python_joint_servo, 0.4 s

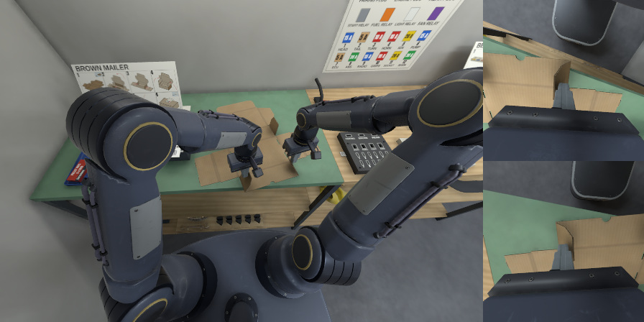R joints 12 20 6 112 -30 49 4, 407 -281 63, 0 0 -100, -17 99 0, 0. L joints -51 46 -11 98 -9 50 58, 372 -77 64, 0 0 -100, -17 99 0, 0. Torso joints 510. Base. Head -9 56. Camera 42 -13 652, 55 -9 -83, -16 -99 0
right.servo_j([0.216, 0.356, 0.107, 1.954, -0.524, 0.862, 0.069])
right.gripper.move(0.000)
left.servo_j([-0.893, 0.802, -0.197, 1.716, -0.151, 0.878, 1.018])
left.gripper.move(0.000)
torso.move(0.510)
base.move(0.000, 0.000, 0.000)
head.move(-0.158, 0.979)

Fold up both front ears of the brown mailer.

right.servo_j([0.162, 0.439, 0.084, 2.011, -0.586, 0.751, 0.193])
left.servo_j([-0.896, 0.923, -0.186, 1.654, -0.139, 0.821, 1.041])
head.move(-0.160, 0.978)
